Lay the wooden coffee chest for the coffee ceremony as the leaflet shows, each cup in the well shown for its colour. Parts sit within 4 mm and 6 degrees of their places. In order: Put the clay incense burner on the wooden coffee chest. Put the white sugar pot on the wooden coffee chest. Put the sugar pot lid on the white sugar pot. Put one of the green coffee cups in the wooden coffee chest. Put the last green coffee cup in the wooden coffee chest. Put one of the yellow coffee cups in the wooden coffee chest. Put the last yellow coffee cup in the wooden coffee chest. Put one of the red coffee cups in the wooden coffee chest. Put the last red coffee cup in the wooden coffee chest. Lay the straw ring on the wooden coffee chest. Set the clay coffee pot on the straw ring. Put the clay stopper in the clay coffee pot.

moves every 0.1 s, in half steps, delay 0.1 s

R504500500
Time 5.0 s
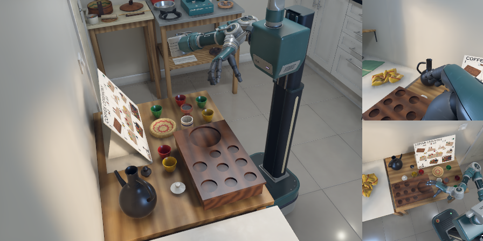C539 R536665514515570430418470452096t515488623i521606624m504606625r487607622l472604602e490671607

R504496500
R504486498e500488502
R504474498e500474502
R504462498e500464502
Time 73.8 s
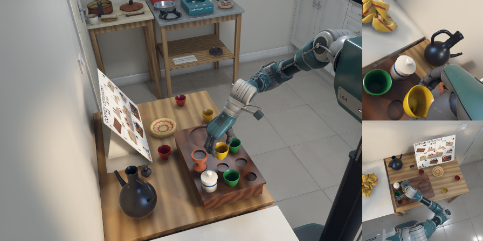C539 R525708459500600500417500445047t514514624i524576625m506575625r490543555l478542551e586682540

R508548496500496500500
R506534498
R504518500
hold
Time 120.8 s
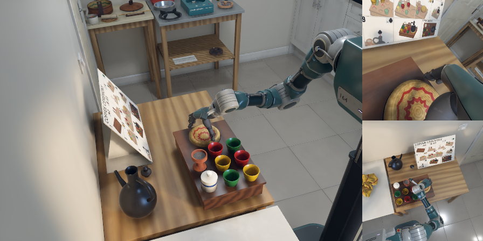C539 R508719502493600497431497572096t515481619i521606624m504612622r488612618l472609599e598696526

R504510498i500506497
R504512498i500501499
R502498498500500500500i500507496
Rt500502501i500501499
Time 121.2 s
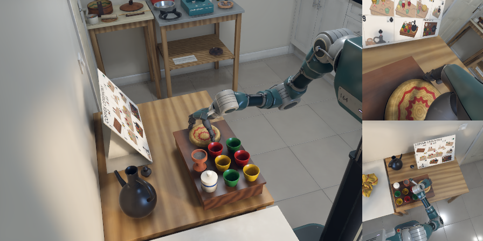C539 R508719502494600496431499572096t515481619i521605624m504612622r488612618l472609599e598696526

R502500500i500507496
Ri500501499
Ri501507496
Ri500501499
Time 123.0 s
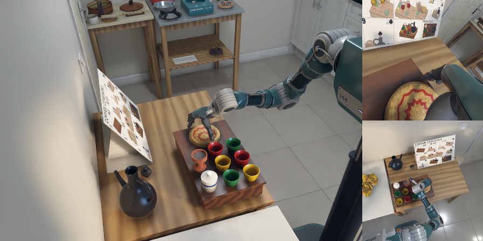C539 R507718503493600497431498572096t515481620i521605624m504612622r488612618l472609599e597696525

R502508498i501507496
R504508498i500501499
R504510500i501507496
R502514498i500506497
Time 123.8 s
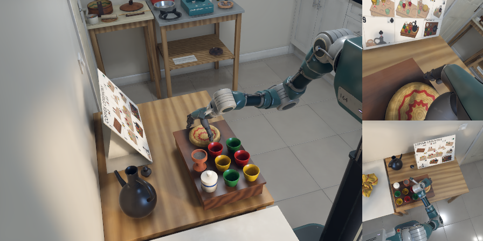C539 R506719503494600496431499572096t515481619i521605624m504612622r488612618l472609599e597696525

Rt500502501i501507496
Ri501506497
hold
R502492498i500501499
R504482498t499501501i500501499
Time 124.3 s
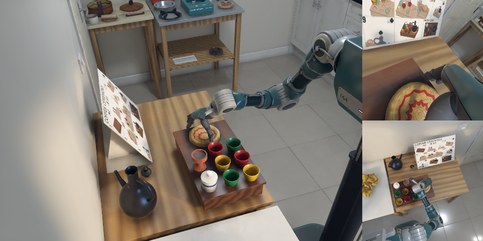C539 R506719502494600496431499572096t515482619i521608623m504612622r488612618l472609599e597696525

R504466500502500502500i500504497
R504452500t500499500
R504450500
R502456498i500505497
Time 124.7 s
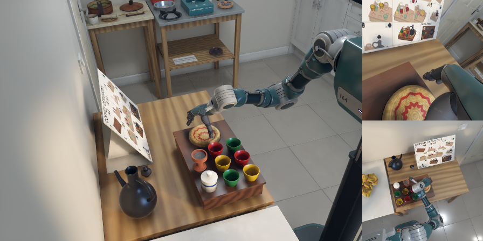C539 R507711503493600497431497572096t515482620i521607624m504612622r488612618l472609599e594695525

R502470498i500501499
Ri500504497
Ri500501499
Ri500506497
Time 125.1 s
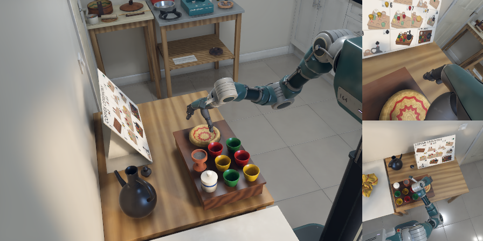C539 R507707503493600497431497572096t515482620i521606624m504612622r488612618l472609599e592695525

Ri500500499l499502499
Ri501506497
Rt500502501i502504498m501499501r500487503l500498501
Rt500505503i502503499m501497502r500458497l502473509
Rt500505503i502500500m502495503r501434471l506441499
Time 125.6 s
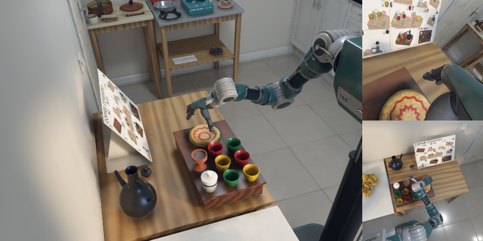C539 R507707503493600497431498572096t515483621i522606624m505611623r488597621l472604602e592695525

Rt500505502i502500500r502443448l507433469
Rt500503501r502470453l505456454
hold
Rm500499500r501499496l500499487
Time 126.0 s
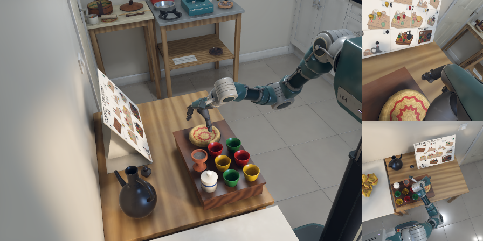C539 R507707503493600497431498572096t515488623i524603625m506607625r490540568l479538562e592695525

Rr500500498l501500498
Rr500500498l501500498
Rr500500498l500501497
R498496494498498500500t500510501i500497500m500495500r500500498
R488492484494494502500i500496500m500494500
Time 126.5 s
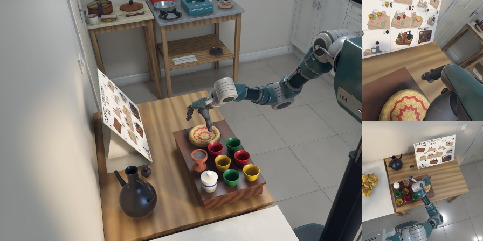C539 R506707502493600496430498572096t515490623i524602625m506606625r490540567l479539560e592695525

R476486470490488504500t500508501i500497500m500494500
R460480456484482506500i500501499m500494501
R447474445478478508500i500503498e466494482
R441472437474476510500i501504498m500497500e462492480
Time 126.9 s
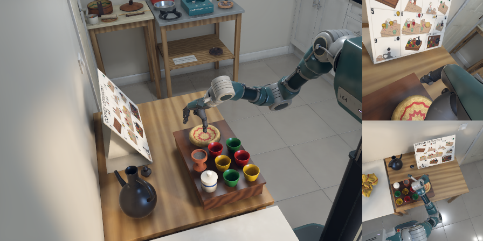C539 R498703494491598484422503563084t515497624i523595627m506598626r490540566l478539560e586694522

R439472435474474510500t500504501i501507498
R437472433474472510500t499500500i501508498
R437470433472472510500t500499500i500504498
R437470433472474510500
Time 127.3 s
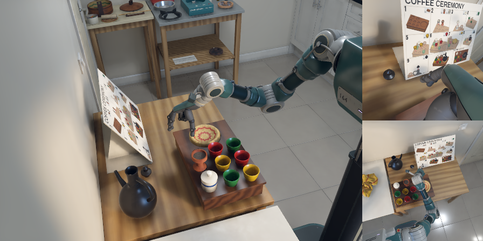C539 R485698481490594467412507547084t515499625i524599626m506596625r490540566l478539560e577692516

R437472433472474510500i500498499
R435474431472474512500t500501500i500501500m500499500
R435474431472474512500t500500499i500498500m501500500
R435476431474472510500t500499500
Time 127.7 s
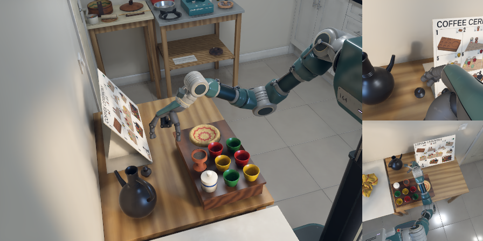C539 R469692464492583444404508525085t515498624i524599626m506596625r490540566l478539560e568689508

R435478429474472510500t500499500i500497500
R435480429472474510500
R439482431474476510500
R445486435476478510500m499500500
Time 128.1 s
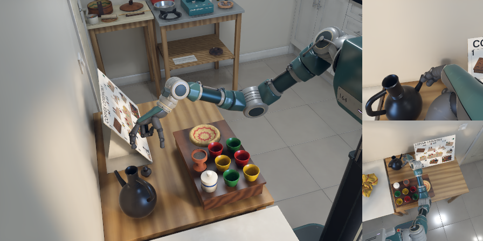C539 R455687449500570429400504504085t515497624i524596626m507596625r490540566l478539560e556681498

R455492442480482508500
R470502456486486506500
R482506470492492504500
R494504484
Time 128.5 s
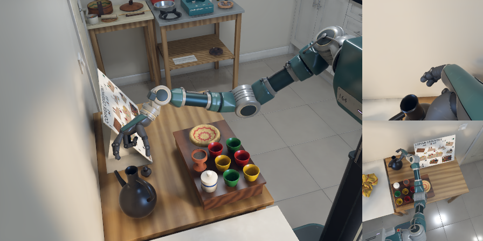C539 R447687439506562422400500492084t515497624i524596626m506596625r490540566l478539560e550674491

hold
hold
hold
hold
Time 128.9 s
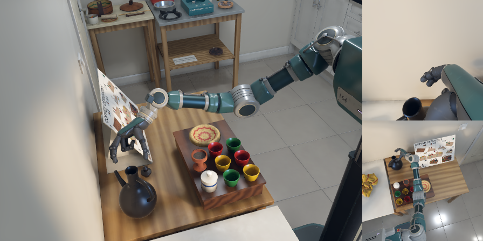C539 R447687439506562422400500493084t515497624i524596626m506596625r490540566l478539560e549674491

R504518490t500502500i500499500m500498500
R506538482t500508500i500494500m500492500
R506552476498500500500t500512500i500489500m500488500
R506554474t500512500i500489500m500488500
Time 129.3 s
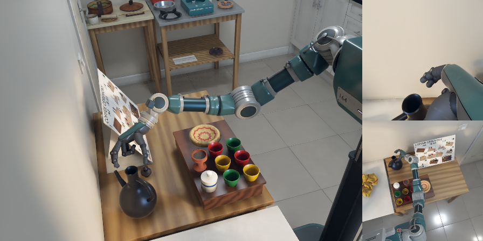C539 R447695435506562421400500493067t515506624i524588626m506587625r490540566l478539560e550675488

R506546478t500511500i500489500m500488500
R506532482t500511500i500489500m500488500
R504516490t500510500i500489500m500488500
Rt500509500i500488500m500488500
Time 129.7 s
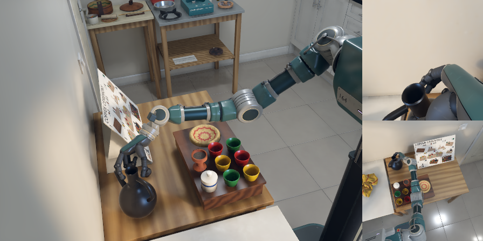C539 R448702432506561421400500493044t515517624i524577626m506574625r490540566l478539560e551676486

Rt500509500i500487500m500488500
Rt500510500i500489500m501500500
Rt500501499i500499499m500498499
Rt501509498i499498498m500496498r500500499l501500499
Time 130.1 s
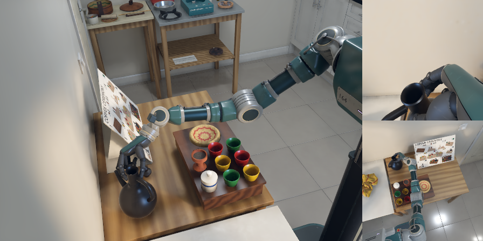C539 R448702432506561421400500493034t515520625i524569627m506570626r490540566l478539560e551676486

Rt501513496i499494497m500492497r500500497l501500497
Rt501516496i499492498m500491497
Ri499491498m500490497r500500497
Rr500500497l501501497
R504496500
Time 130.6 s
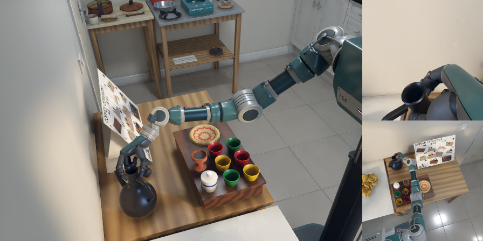C539 R448702432506562421400500493033t515521624i524569625m507569625r490540562l479539556e551676486

R506494500t501516497r500500497
Rm499492498r500500497l500500498
R504496500
Rt502516497r500501497l500500498
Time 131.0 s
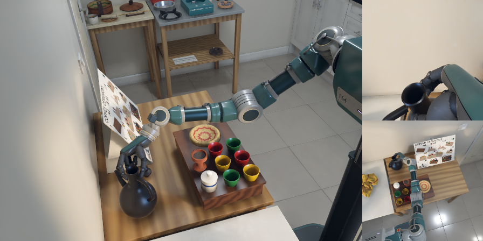C539 R448702432506562421400500493033t514521624i524568625m506569625r490540559l479540554e551677486

hold
R504494500
R504490500m500491497r499501499l500501499
R504480504
R504468510500502500500
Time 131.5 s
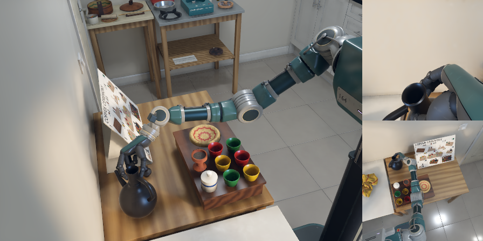C539 R448701432506562422400500493033t514521624i524568625m506569626r490541557l479540552e551677486

R508456520500504500500t504517497i499493499r500502499l500501499
R514446534500506500500
R521442548500508500500
R527440564500510500500
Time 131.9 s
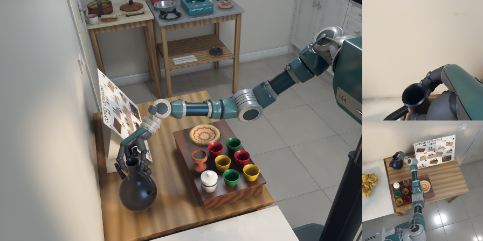C539 R449692438503562422400500496033t514521624i523569626m506569626r490543556l478542551e554679492

R537446574500512500500
R545448584500516500500
R555454587500516500500
R561460587498518500500
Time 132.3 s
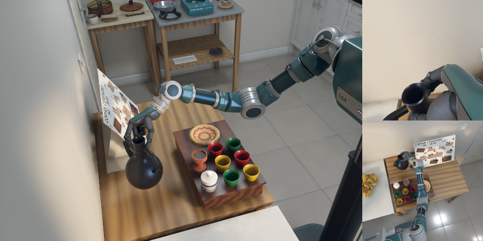C539 R458681457493562422400500509033t514521624i523569626m506569626r490543556l478542551e562685503

R567464585498518500500
R571468585500518500500
R575470583500518500500
R579472581500518500500
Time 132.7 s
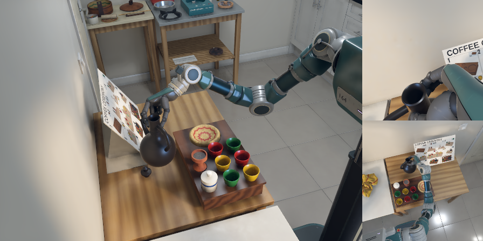C539 R470675473483562423402500521033t514521624i523569626m506569626r490543556l478542551e575691515

R583474577500518500500
R585476573500518500500t505517496
R587482569500518498500
R589486565500518498500e574518517
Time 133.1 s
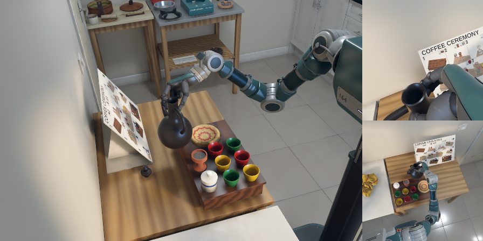C539 R487670489473562426406499534033t515521624i523569626m506569626r490543556l478542551e590695523

R587494557500518500500e576520507
R582502545500516500500
R572510535500512500500
R558516525500510500500
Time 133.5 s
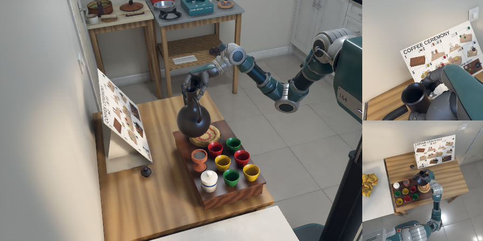C539 R506670501463562431412499547033t516521624i523569626m506569625r490543556l478542551e607699523

R542522518
R528522510500504498500t502516496
R518518504
R510510502
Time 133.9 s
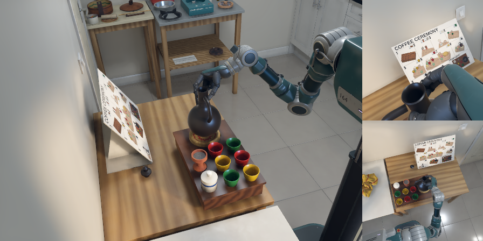C539 R512675503461562432413500550033t515521624i523569626m506569625r490543556l478542551e616701520

R506506500
hold
hold
hold
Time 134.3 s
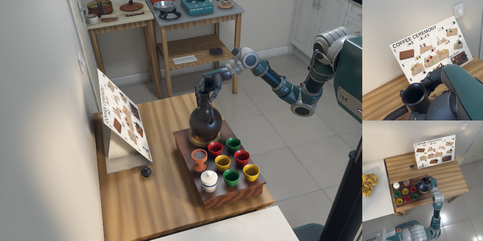C539 R513676504461562432413500550033t515521624i523569626m506569626r490543556l478542551e617701520

hold
hold
R504496498
hold
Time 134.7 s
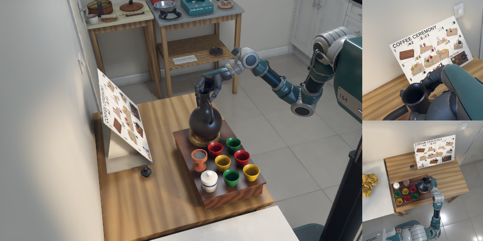C539 R513676504461562432413500550033t515521624i523569626m506569626r490543556l478542551e617701520

R502498498
hold
hold
hold
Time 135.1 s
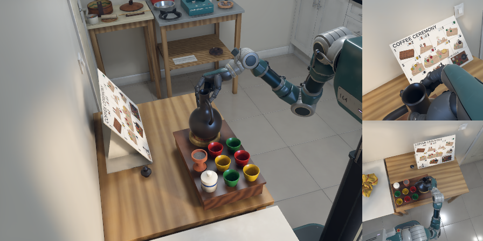C539 R513677503461562432413500550033t515521624i523569626m506569626r490543556l478542551e617701520

hold
R502500500
R502502500
R502502500
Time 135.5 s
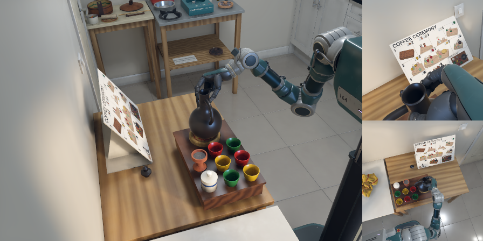C539 R512677504461562432413500550033t515521624i523569626m506569626r490543556l478542551e617701520

R502500498
R500500498500498502500
R502502500
R504504500
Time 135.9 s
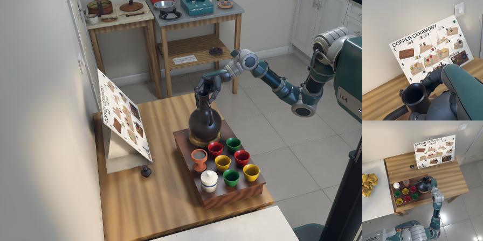C539 R512678504461562432413499549033t515521624i523569626m506569626r490543556l478542551e618701519

R504504500
R504502498
R504502498
R504504498
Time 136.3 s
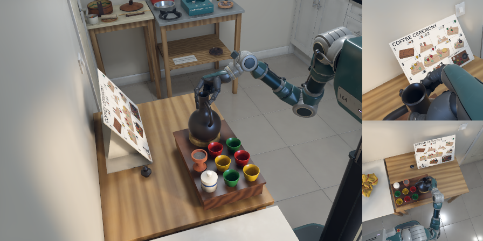C539 R512680504461562432413499549033t515521624i523569626m506569625r490543556l478542551e619701519

R502504500
R504496500
hold
hold
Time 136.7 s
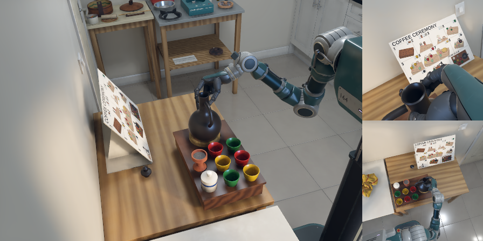C539 R512680504461562432413499549033t515521624i523569626m506569625r490543556l478542551e619701519

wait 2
R502496498
Rt503516497m500492498
R502498498t501507499i500496499m500496499
Rt500499500i500501500m500500499
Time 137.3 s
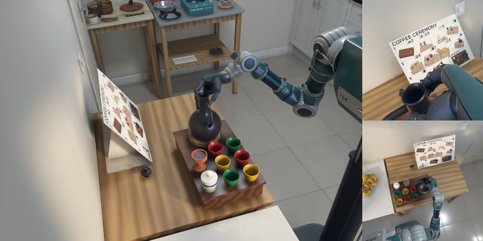C539 R512680504461562432413499549034t515520624i524569626m506569626r490543556l478542551e619701519

R504496498m500501500
Rt500499500i500502500m500502500
Rt500499500i500503500m500502500
Rt500497500i500504500m500503500
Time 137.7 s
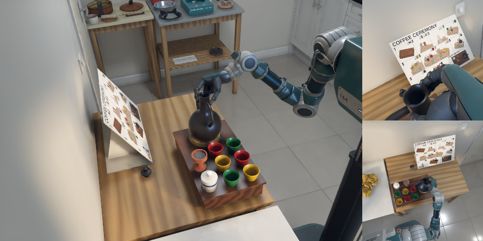C539 R512679504461562432413499549038t515518624i524571626m506571625r490543556l478542551e619701519

R502490502t501492500i500511500m500510500r500499502l500499501
R506476506t500487500i500514500m500515500r500498506l501498505
R508454510t500487500i500515500m500516500r500499505l500498504
R510432514t500492500m500510500r500499503l501499506
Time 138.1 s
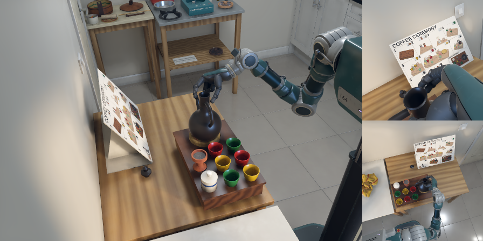C539 R513675505461562432413499549063t515507624i524585626m506585626r490541560l478540554e616700522

R510424514t500497500r500498504
R508434508l501500504
R506454502l500500502
Rr500500502
